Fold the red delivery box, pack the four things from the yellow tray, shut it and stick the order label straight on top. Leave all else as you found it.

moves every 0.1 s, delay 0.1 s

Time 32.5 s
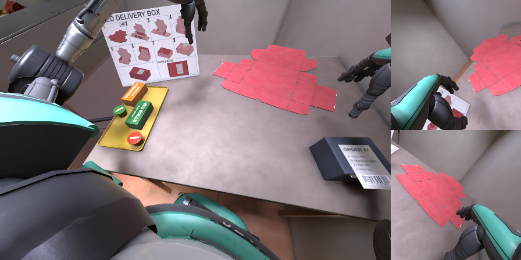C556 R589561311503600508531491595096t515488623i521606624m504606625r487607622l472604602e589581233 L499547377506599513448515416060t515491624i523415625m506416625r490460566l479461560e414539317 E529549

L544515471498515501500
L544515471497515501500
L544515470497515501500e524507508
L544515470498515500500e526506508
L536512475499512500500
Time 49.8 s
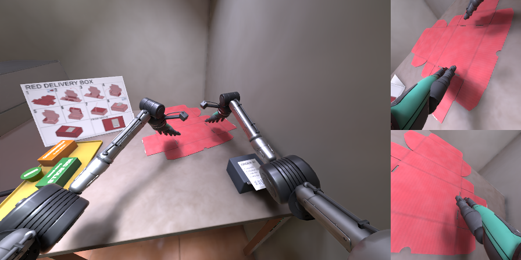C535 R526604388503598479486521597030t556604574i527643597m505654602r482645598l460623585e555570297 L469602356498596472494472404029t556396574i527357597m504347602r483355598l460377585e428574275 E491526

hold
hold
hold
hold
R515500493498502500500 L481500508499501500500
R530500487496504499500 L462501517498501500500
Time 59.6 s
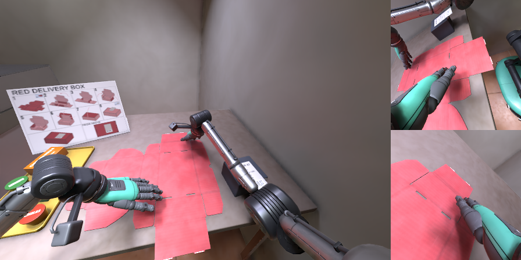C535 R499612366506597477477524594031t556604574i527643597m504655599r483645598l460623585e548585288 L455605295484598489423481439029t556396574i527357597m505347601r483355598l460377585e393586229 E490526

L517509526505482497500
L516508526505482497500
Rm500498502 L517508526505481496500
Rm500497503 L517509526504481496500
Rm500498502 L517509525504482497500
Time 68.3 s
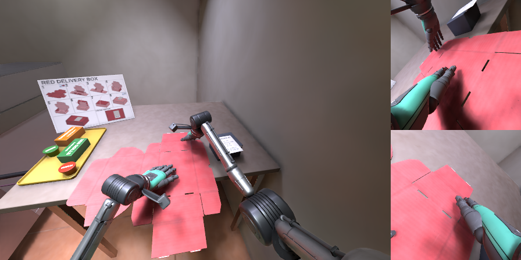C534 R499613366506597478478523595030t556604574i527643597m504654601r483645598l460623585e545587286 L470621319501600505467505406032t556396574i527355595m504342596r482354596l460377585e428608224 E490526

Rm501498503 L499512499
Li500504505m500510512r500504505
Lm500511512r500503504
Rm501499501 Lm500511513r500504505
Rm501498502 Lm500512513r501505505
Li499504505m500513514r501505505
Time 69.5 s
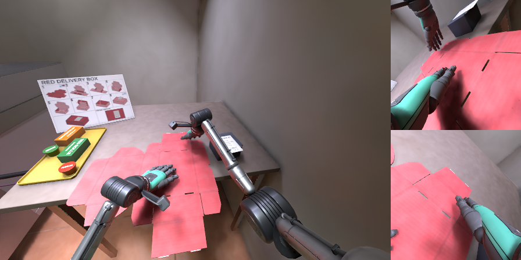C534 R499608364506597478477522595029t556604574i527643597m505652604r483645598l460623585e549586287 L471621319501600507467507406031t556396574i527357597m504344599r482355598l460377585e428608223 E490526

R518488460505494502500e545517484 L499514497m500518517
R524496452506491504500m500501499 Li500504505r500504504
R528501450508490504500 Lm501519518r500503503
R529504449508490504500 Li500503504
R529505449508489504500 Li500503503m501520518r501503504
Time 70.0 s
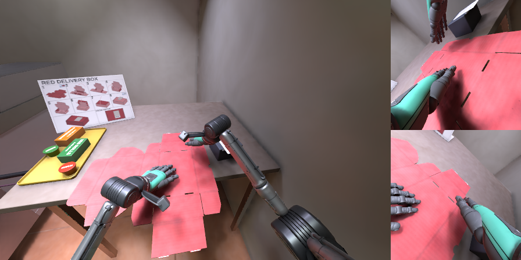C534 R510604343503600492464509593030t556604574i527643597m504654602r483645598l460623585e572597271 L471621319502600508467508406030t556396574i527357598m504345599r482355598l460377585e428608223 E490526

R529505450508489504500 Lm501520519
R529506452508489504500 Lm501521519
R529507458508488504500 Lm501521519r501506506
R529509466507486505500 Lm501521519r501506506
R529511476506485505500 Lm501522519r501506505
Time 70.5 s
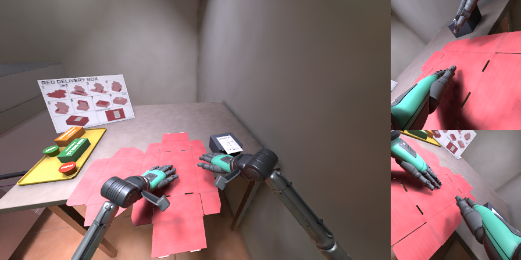C534 R524607320495600507446491584030t556604574i527643597m504654602r483645598l460623585e596597240 L471621319502600508467508406029t556396574i527358599m504345600r482356599l460377585e428608223 E490526

R529514484505484505500 Li500502501m501522519r501503503
R529515491504483505500 Li500502501m501522519r501502501
R529516495504482505500 Li500502500m501522519r501501501
R528516497504482505500e512484479 Li500501499r501501501
R528517497504482504500e506490485 Li500501499m501523520r501502502
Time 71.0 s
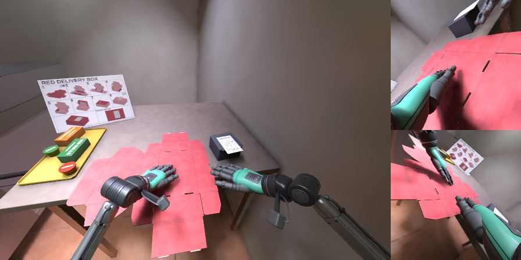C534 R537613313484598512427480565030t556604574i527643597m504654602r483645598l460623585e607588223 L471621319502600508467508406029t556396574i527357598m504346600r482356598l460377585e428608223 E490526

R501500501500500500500 L500500501500500500500i500502500r500502502
Li500501499
R500500500 Li500501501r500499499
Li500499501r499498498
Lm500514511
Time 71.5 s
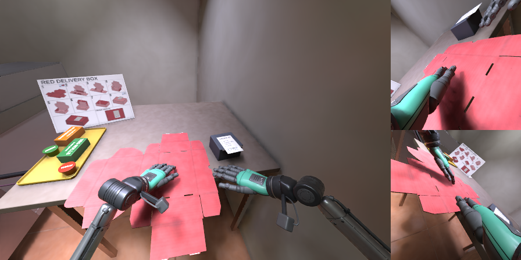C535 R538613313483598512426479564030t556604574i527643597m504654602r483645598l460623585e607587222 L471619320503599512467512406025t556396574i527359597m505354609r483357599l460377585e428608222 E490526

Re497503499 Lm500513510
Re485514496 Li500498499m500512509r500499499
Re473524493 Lm500510508
Re466527493 Li500499499
R500500501e464526494 Lm500509508
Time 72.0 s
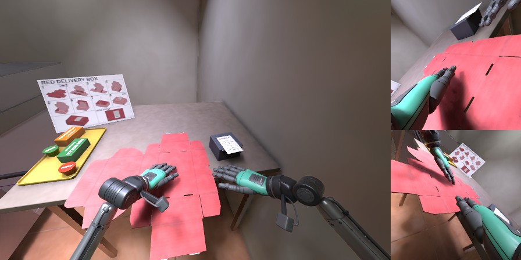C534 R538613313483598513426479564030t556604574i527643597m504654602r483645598l460623585e598595220 L471619320503599511467512406026t556396574i527356597m505353609r482355597l460377585e428608222 E490526

Re462524496 Lm500508507
Re461522497 Lm499507506
Re460519499 Lm499506505
Re465515500 Lm499505504
Lm500506506
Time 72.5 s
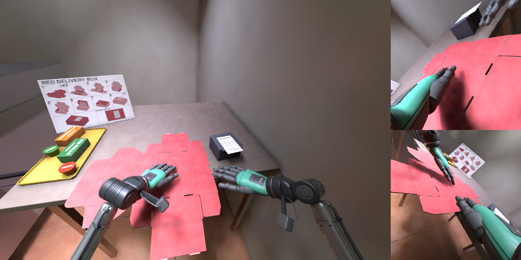C534 R538613313482598513426478564030t556604574i527643597m504654602r483645598l460623585e579606219 L471620320503599511467511406027t556396574i527356597m504352607r482355597l460377585e428608222 E490526

Lm500506505
Lm499505505
hold
Lm499504504
Lm500503503
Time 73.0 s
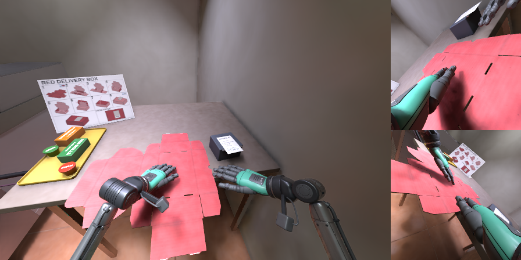C534 R538613313483598513426479564030t556604574i527643597m504654602r483645598l460623585e578606219 L471620320503599511467511406027t556396574i527356597m504350606r482355597l460377585e428608222 E490526

R502501502 L502504502m500502503 B499502500
R505501504 L504504504m500502502 B497504501
R507500506 L507504506 B496507501
R508499506 L508503507m500503503 B495509501
R509500508 L510503508 B493511501
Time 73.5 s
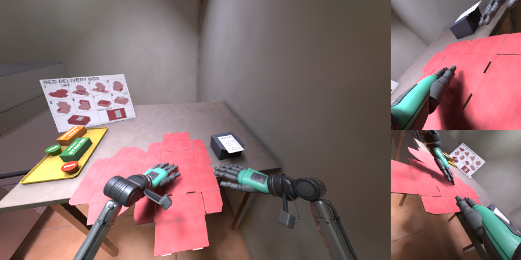C534 R541613315483598512426479564030t556604574i527643597m504654602r483645598l460623585e579606221 L473620322502599510467511406028t556396574i527356597m504349605r482355597l460377585e430609225 E490526

R510500510 L511504509m500501501 B492512501
R512500510 L512504510m499501500 B492513501
R513500510 L512504510m499501500 B492513501
R512500510500501500500 L512503510m499501500 B492513502
R511500509 L511503510m499501500 B492512502
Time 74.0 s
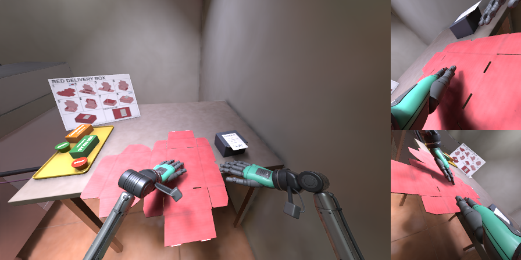C534 R547613319483598512426479564030t556604574i527643597m504654602r483645598l460623585e581606225 L479620327502599510467510406029t556396574i527356597m505348604r482355597l460377585e434608230 E490526

R511500509e500501507 L510503509m499501499 B493511501
R509500508 L509503507498501500500m499500498 B494509501
R507500506 L507503506m498499497 B496508501
R505500504 L505503504m499499496 B497505500
L503502502m499498496
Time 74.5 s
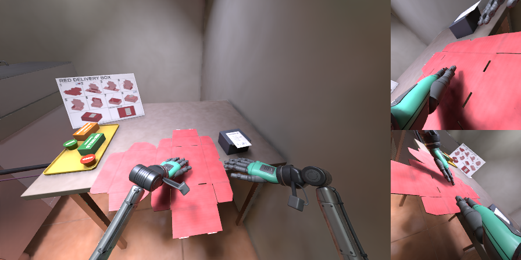C534 R551613323483598512426479564030t556604574i527643597m504654602r483645598l460623585e582606228 L484620330503600509466510407030t556396574i527356597m505346601r482355597l460377585e437607234 E490526

Lm499497494
Lm499500496
Lm500501501
L499500500m501504506
Lm501502505
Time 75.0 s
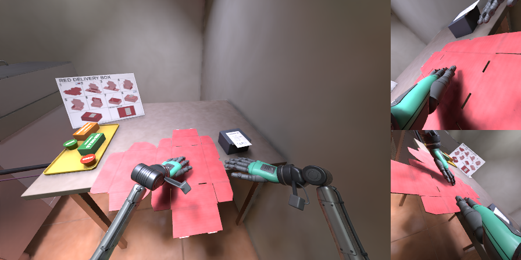C535 R551613323483598512426479564030t556604574i527643597m504654602r483645598l460623585e582606228 L484621330502600508466509406030t556396574i527356597m504345598r482355597l460377585e437607235 E490526

Lm501503504
Lm500504505
Lm500501502
Lm500502503
Lm500502503
L500501500500500500500m500503504
L500503500
L500506500m500503504
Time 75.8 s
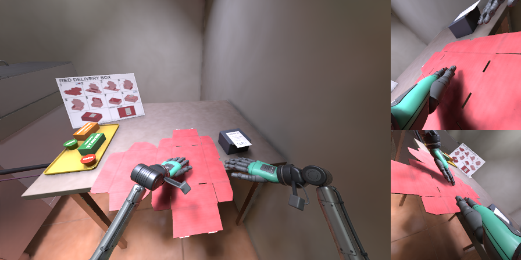C534 R551613323483598512426479564030t556604574i527643597m504654602r483645598l460623585e582606228 L484621330503600509466510406030t556396574i527356597m504345600r482355597l460377585e437608234 E490526

L500508500
L500508500
L500509500m500505506
L500509501m500506507r500501501
Lm500507508r500501502
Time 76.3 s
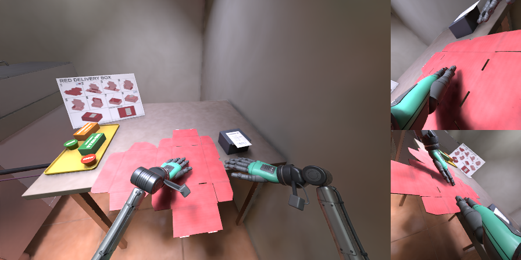C534 R551613323483598513426479564030t556604574i527643597m504654602r483645598l460623585e582606228 L484622331503599512466512407032t556396574i527355595m504343598r482354596l460377585e436608233 E490526

Li500502502r500502502
Lm500508509
Lr500502502
Li500502502
L500509500i500502503m501509510
L500511500r501502503
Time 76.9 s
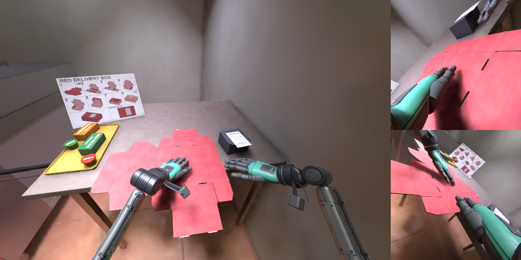C534 R551613323483598513426479564030t556604574i527643597m504654602r483645598l460623585e582606228 L484622331504599513466514407031t556396574i527356596m504344599r482354597l460377585e436608232 E490526

L499512500m501510511
hold
L500511500m501511512r500501501
Li499503503m500512512
Lm500512513
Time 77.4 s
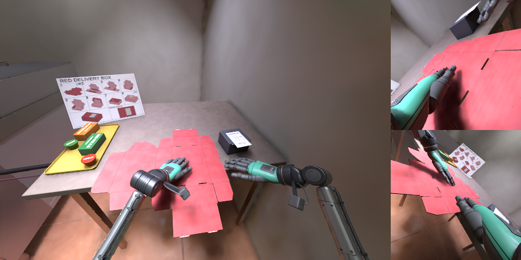C534 R551613323483598513426479564030t556604574i527643597m504654602r483645598l460623585e582606229 L484623331504599515466515407031t556396574i527356596m504344599r482354596l460377585e436608231 E490526

Lm501513513r500502502
R504504499500498500500 L499511500m501513514r500503503
R517517493502493502500 L499512500m501514515
R527529489504489503500 L499513499i500503504m501515515r501503503
R526535489504489504500
R518535494503492503500 L499513500
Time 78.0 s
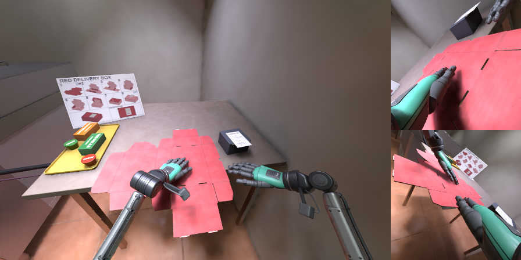C534 R557619320479597514422475557030t556604574i527643597m504654602r483645598l460623585e583605224 L484623331505599516466516407031t556396574i527356596m504344599r482355596l460377585e436608231 E490526

R508534499502495502500 L499514500i500503503m501516516r501503504
R500529503501497501500 L499514499m501517516r501504504
R492521506501496501500 Lm501517516r501503504
R486513508501495501500 Li500504504
R481506510500493500500 L499514499m501518517
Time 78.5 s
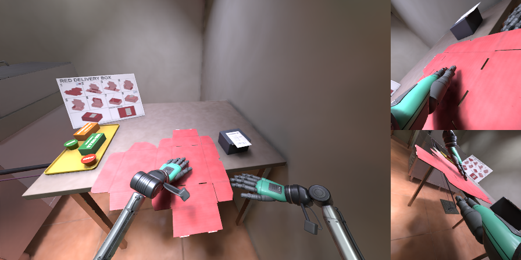C534 R559635320473595515417469546030t556604574i527643597m504654602r483645598l460623585e582605224 L484623331505599516466517407030t556396574i527356596m504345599r482355597l460377585e436608231 E490526

R481501510499493500500 L499515499
R488499507 Lm501519517
R495500504500499500500 Lm501519518r500503503
hold
Li500504504m501519518
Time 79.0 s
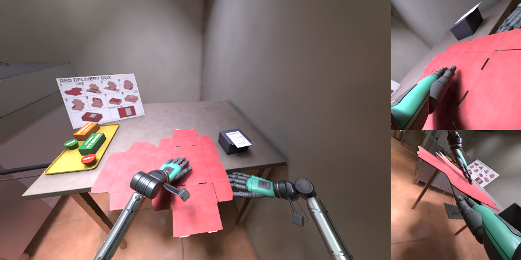C534 R553636322472595513414469540030t556604574i527643597m504654602r483645598l460623585e582606228 L484623332505598517467518407030t556396574i527357597m504345600r482355597l460377585e436609231 E490526

R501500501 Lm501520518
Li499504505m501520519
R500495502e498501502 Li499503504m501521519
R499488502 Li499504505
R499483503 Li500504504
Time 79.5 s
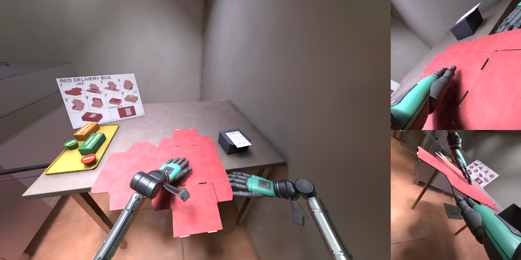C534 R553633322472595513414469540030t556604574i527643597m504654602r483645598l460623585e582606228 L484623332505598517466518407030t556396574i527357597m504345600r482355598l460377585e436609231 E490526

R498482504499499499500 Lm501522519
R497481505499499498500 Li500503504
R496481505499500498500i499502498
R494482505498501498500i499503497 Li500503503
R492482506498500498500i499504496 Li500505505m502522519r501502502
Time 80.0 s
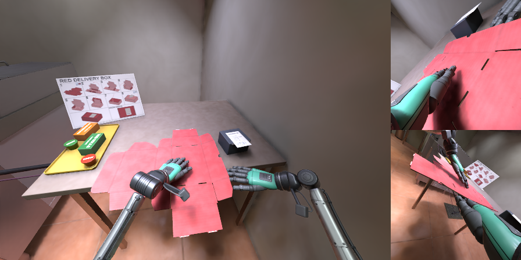C534 R552624324476596511413473541028t556604574i527640601m505653602r483645598l460623585e584605232 L484623332505598517467518407030t556396574i527357598m504346601r482356598l460377585e436609231 E490526

R490482507498500498500i499505495
R488484507 Li500502502m502523519
R487486507498501499500i499504496
R485487508497501500500i499505494 Lm502523519
R483488508i500506493
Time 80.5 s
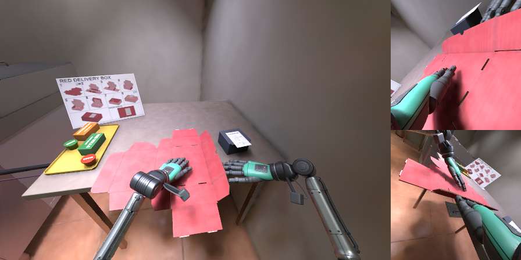C534 R548618326479597509412478542027t556604574i526640602m504652604r483645598l460623585e585604236 L484623332505598517467518407029t556396574i527357597m504346601r482356598l460377585e436609231 E490526

R482491508497500501500m500502497 Lm502523520
R481493508497500501500i501507491e492502514 Li500502502
R480495508i502507490m500502497
R480498507498500502500i502507490m500501499 Lr501501502
R480501506497500503500i503508490m500500501 Lm501524521
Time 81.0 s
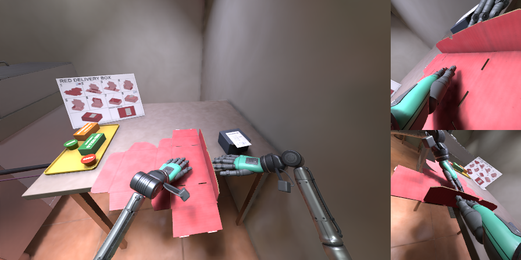C534 R539614329478597504412479543029t556604574i524641600m504654600r483645598l460623585e583605244 L484623332505598517467518407030t556396574i527357597m504346601r483355598l460377585e436609231 E490526

R480504507497500503500i504507489
R480507506498499503500i504506490 Li500502502m501525521
R482509506498499503500i504504492 Lr500502502
R484510505498499503500i502503493m500498501
R487510505i500501498m501498501
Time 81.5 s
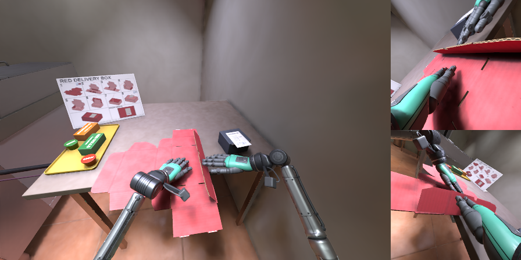C534 R530616331472596501414475544032t556604574i529647592m504654602r483645598l460623585e578606247 L484623332505598517467518407029t556396574i527357597m504346601r482356598l460377585e436609231 E490526

R490509503i499499502m501499500 Lm501525521r500501500
R493508503498499500500i499498502
R494508502i499499501m500499501 Li500502503m502526521
R495507502i499499502 Lm502526521
R495506501i499498502m500499502 Li500501502r500500501
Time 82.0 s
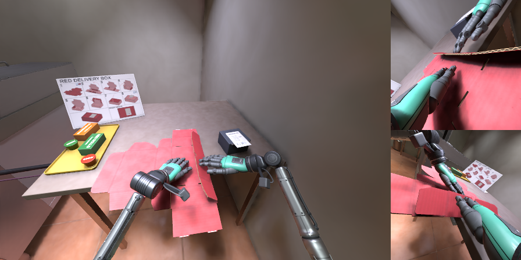C534 R527618332469595500414472544031t556604574i527645595m504654601r483645598l460623585e577606247 L484623332505598517467518407029t556396574i527357598m504346601r482356598l460377585e436609231 E490526

R496506501m501499502 Lm502526521
Li500502502
Li500503503
R497505502498499497500i500499502 Lm502527521
Li500501500
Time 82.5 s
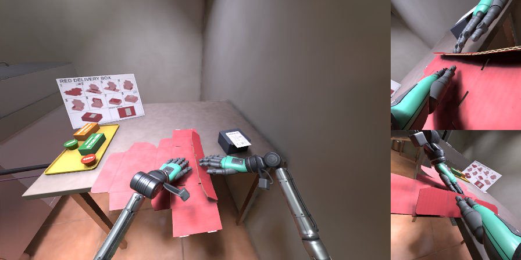C534 R527618332468595501415471544031t556604574i527644596m504654601r483645598l460623585e577606247 L484623332505598517467518407029t556396574i526357598m504346601r482355598l460377585e436609231 E490526

Rm501498503
R496505501i500499501m501498503
Li500501501
Ri500499501m501499502 Li500500501m503527522
Rm501498502
Rm501497503 Li500502502
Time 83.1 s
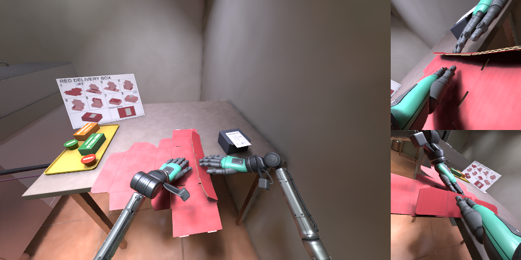C534 R527618332468595501415471544030t556604574i527644597m504654602r483645598l460623585e576606247 L484623332505598517467518407030t556396574i527356597m504346601r482355598l460377585e436609231 E490526

Rm501498501 Li500502502m503528522r500501500
Rm502499500
R500504500498499496500 Lm503528523
R504500499498499495500i500500499m502500499
R508498498499499494500m502500499 Li500501502r501500500
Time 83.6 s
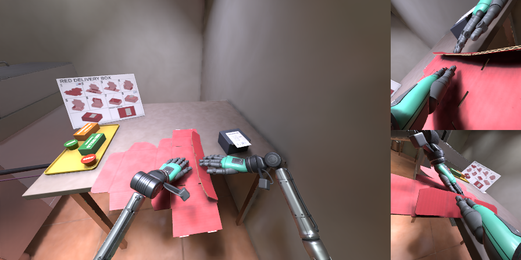C534 R528618332468595502415471544029t556604574i527643597m504653603r483645598l460623585e577606246 L484623332505598517467518407030t556396574i527357597m505346601r482356597l460377585e436609231 E490526

R511496498500499494500m502500499
R514496497500499495500m502500498 Lm501529523
R515496497500499495500m502500498 Li499502502r500500501
R517497497501500496500i500499501m502501496 Li499503503r499500501
R517499496502500497500m501500498
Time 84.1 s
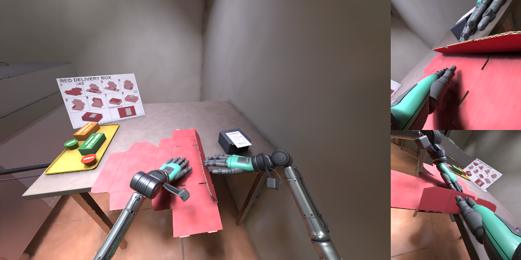C534 R535615330476597503413477544029t556604574i526644596m505651606r483645598l460623585e582605245 L484623332505598517467518407030t556396574i527357597m505346601r483355597l460377585e436608231 E490526

R519501496502500497500i501499502m499502497e505499491 Li500501500m501529523
R519503497502499498500 Li500501501
R516499505502497498500i502499502 Li500501501m502530523
R512492516501495496500i501501500
R506483531500494495500
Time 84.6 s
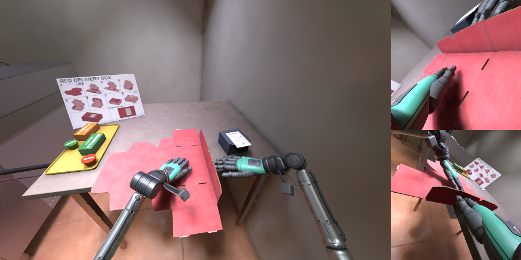C534 R544614330479598506411478541029t556604574i527642598m505654601r483645598l460623585e585603246 L484623332505598517467518407030t556396574i527357597m504346601r482355597l460377585e436609231 E490526

R501476543499492494500
R498471549499491493500i500501499
R497469551499491493500i500502498
R493471546499492493500i500500499
R487474540499492494500 Li499500501m501529522
